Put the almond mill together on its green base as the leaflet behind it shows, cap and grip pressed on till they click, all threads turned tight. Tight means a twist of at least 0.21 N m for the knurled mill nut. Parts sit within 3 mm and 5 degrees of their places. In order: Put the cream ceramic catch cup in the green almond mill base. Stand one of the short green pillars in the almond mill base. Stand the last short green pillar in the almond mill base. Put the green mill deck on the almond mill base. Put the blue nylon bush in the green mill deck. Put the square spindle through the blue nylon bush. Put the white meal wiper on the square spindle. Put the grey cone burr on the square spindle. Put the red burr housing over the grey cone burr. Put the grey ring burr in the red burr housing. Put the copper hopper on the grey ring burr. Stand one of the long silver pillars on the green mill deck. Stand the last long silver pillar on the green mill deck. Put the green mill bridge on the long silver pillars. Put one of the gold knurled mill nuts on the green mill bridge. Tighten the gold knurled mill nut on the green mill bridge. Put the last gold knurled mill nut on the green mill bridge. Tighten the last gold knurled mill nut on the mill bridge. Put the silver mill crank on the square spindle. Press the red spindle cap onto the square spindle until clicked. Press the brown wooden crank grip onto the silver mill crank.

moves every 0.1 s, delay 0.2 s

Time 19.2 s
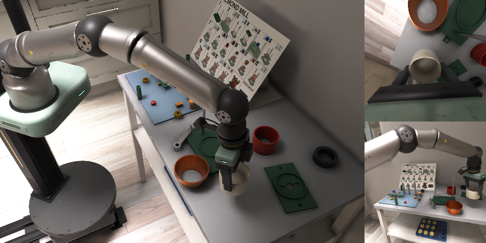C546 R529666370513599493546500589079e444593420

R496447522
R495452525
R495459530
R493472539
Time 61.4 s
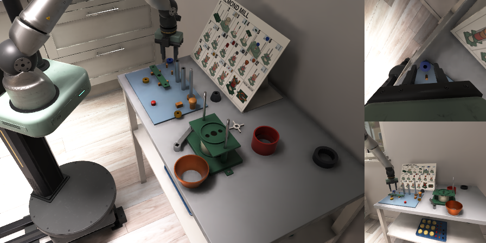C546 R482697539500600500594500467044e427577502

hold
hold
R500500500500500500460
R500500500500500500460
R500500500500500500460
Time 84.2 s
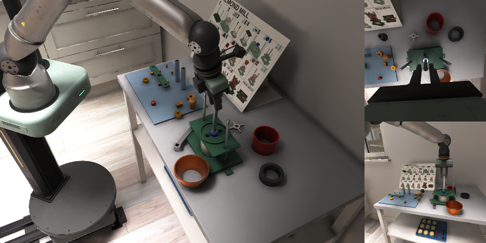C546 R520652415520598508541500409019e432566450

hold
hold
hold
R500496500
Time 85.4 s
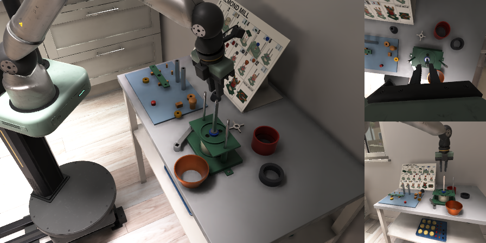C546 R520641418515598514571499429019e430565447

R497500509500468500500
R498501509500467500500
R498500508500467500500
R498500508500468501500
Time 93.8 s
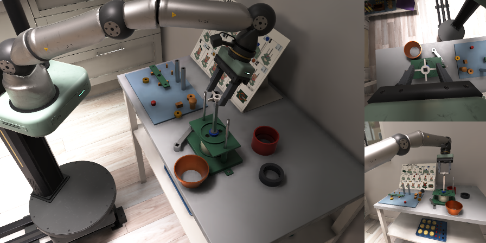C546 R518644414458589481460500592057e454599441

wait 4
R500501500500499500500
R500503500499498500500
R500504501
R500505501500499499500
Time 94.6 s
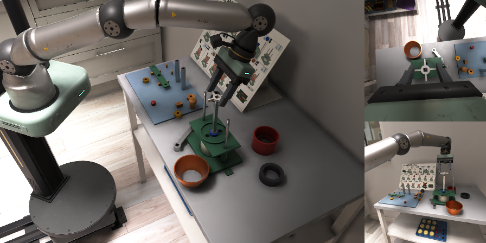C546 R518645414459589481459500591057e454598441

R500507500
R499507499
R500506500
R500505500
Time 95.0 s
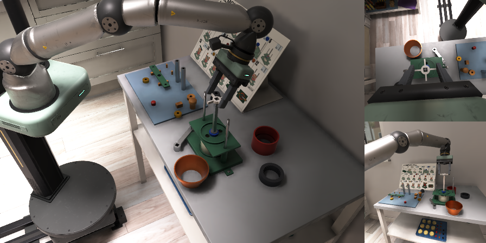C546 R518647415460589480457501590057e453596441

R500504500
hold
hold
hold
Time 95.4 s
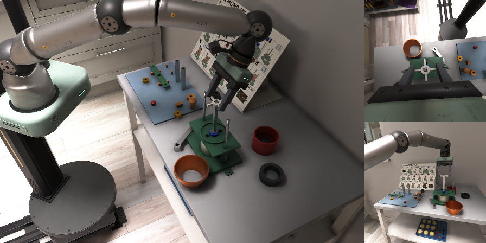C546 R518649415460589480457501590057e453596441

hold
R500508500
R500518500
R500528500
R501534500
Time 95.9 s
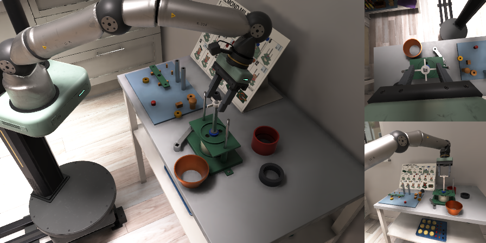C546 R518652415460589480457501590057e453596441

R501537500
R500537500
R500533500
R500527500
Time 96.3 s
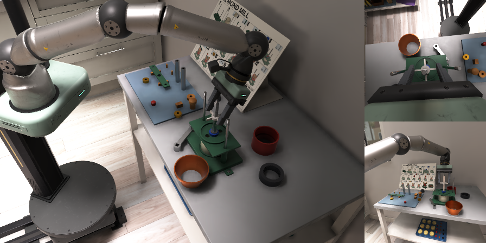C546 R518667414459589480457501590057e454600441

R500517501
R500507500
R500502500
hold
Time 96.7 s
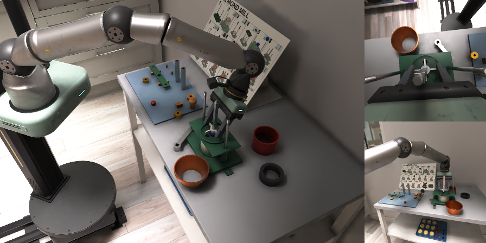C546 R518677415460589480458501591057e455602441

hold
R500502500500500500510
hold
R500501500
hold
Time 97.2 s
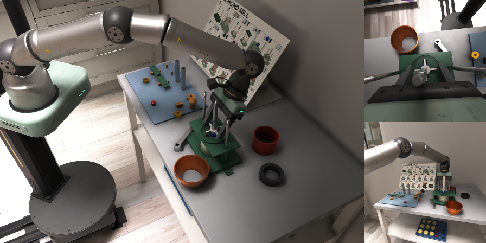C546 R518677415460589480457501591067e456603441

hold
hold
R500495500500501500500
R501490501500502500500
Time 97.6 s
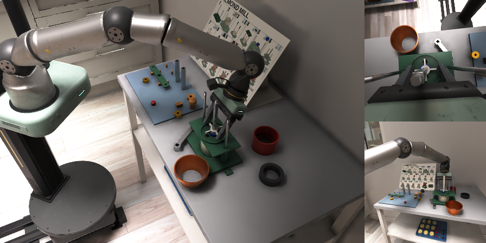C546 R518677415460589480457501591067e456603441

R502482503501506499500
R503476505501512497478
R503472504501517495500
R503471503502521493500
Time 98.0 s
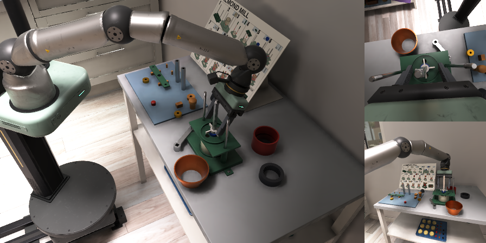C546 R519670416460590485467501594059e455601440

R502473500502523492500
R501475498501523492500
R502477499500524494500
R503479498500524497500
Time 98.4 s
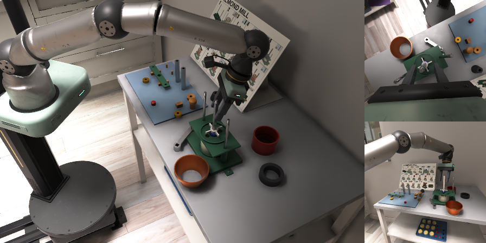C546 R520658416468595499500501600045e451594437

R504481498500524499500
R503482499500525499500
R503482499500525499500
R504483499500525500500
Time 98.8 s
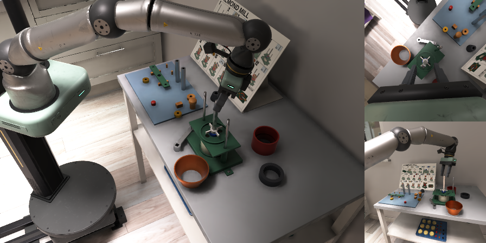C546 R522649416473596510538501592045e450594434

R503487505501525502500
R500492512503524503500
R499496519504524503500
R498499524505524504500
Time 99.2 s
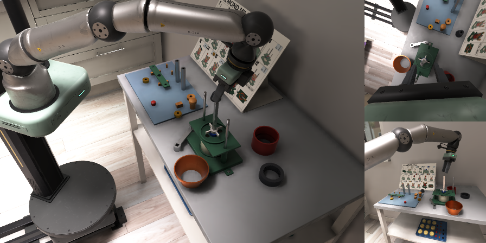C546 R523643418477595521570501571045e450594432

R498500527507523504500
R499501526507523504500
R499503526507523503500
R500506527508521502500
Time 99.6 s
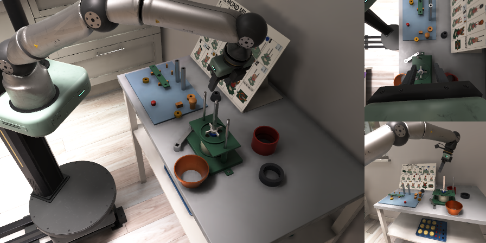C546 R522643429482591537591501541045e446587433

R500511527509518502500
R501517527508516501500
R502520528508516501500
R502519528509515500500
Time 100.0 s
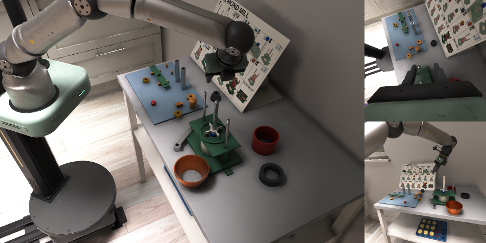C546 R522648441493585552599500513045e441579435

R503520526509515499500
R503519526508515499500
R502520526508515499500
R503520527508515499500
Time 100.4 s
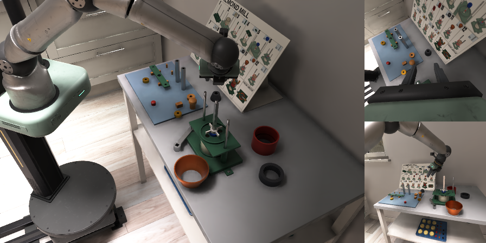C546 R523657454506577563599500490045e438576435

R503519526508514498500
R503520526508514497500
R503521525508514497500
R504521525508514496500
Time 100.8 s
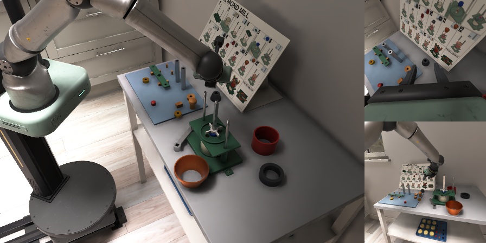C546 R525666465523568569595500468045e437574435

R506522522508513496500
R507523520509511495500
R508523519509510494500
R507523518508509495500
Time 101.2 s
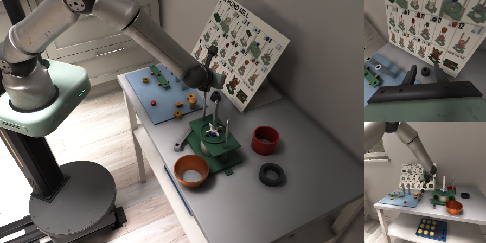C546 R527676476541557571587500450045e439578431

R505520514506507496500
R504517508504505497500
R502512504502502498500
R501507501
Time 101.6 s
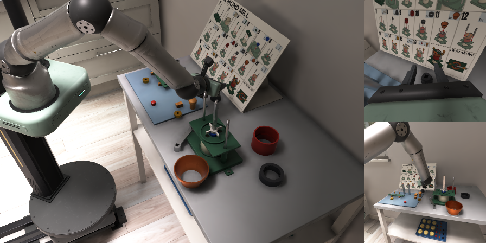C546 R529685482552548571581500441045e443588425

R500503500
hold
hold
R500500500
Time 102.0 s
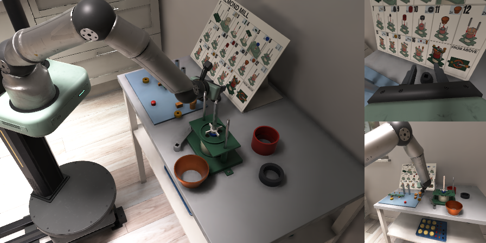C546 R530687482552547571580500441045e444589424

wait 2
R500504500500501500500
R500509500501502500500
R500515500
R500517500500501500500
R500514500
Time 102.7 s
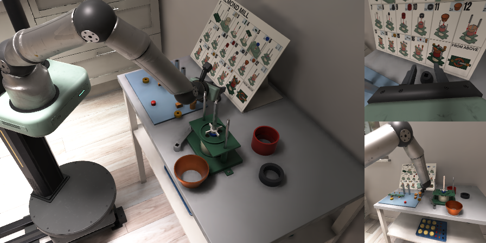C546 R530690482554546570579500439045e445592423

R500508500
hold
hold
R500500500500500500460
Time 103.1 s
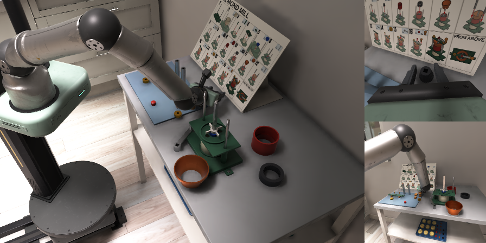C546 R530695482554547570579500439045e447595422

R500500500500500500460
R500500500500500500460
hold
hold
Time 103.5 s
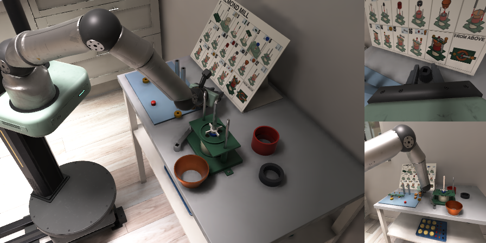C546 R530695482554547570579500439031e447595422

hold
R500496498
R500490496
R499477491500501500500
R498466485
R497456480500501500500
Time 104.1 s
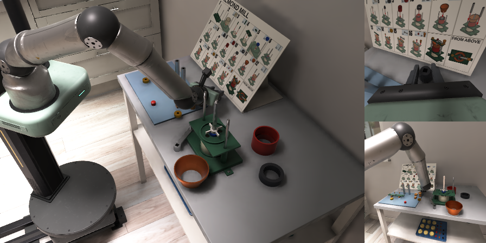C546 R530690480555547570579500438031e444591422

R497452476500502500500
R497450475500502500500
R497450474500502500500
R497450474
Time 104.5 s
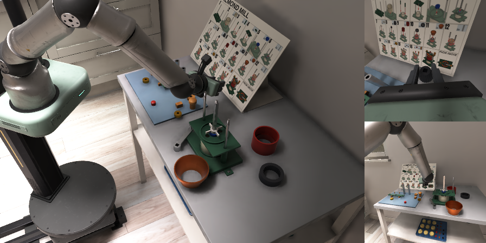C546 R528669470556547568577500436031e433576423

R497451474501502500500
R497456470500503500500
R496462464500503499500
R496471457500503499500
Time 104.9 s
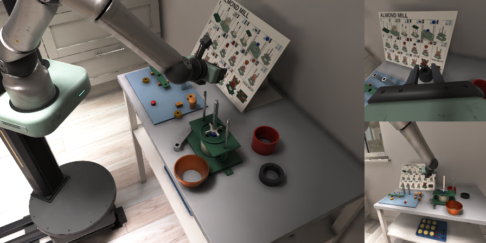C546 R527648458559547566575500433031e422564425

R495479450500504500500
R494484447500504500500
R494486447500504500500
R494491451500504500500
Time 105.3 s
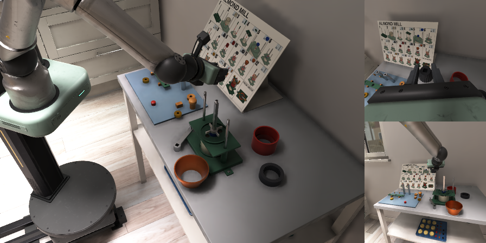C546 R524638436562547562571500429031e415561422

R495497459500503500500
R497504472500502499500
R499509486
R500509495500501500500
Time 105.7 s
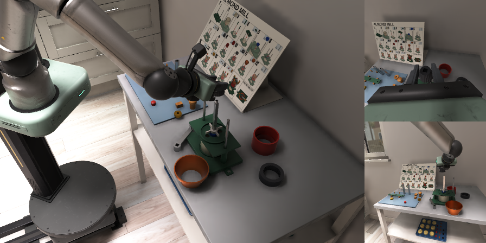C546 R522636418565547559567500426031e414562417

R500505499
R499502501
hold
R500500500
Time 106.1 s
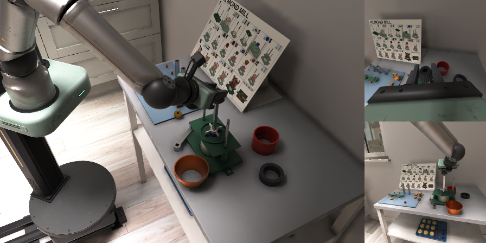C546 R522639417566547559567500425031e414563416

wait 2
R500500500
R500501500
R501503500501501501500
R501504500
R500505500
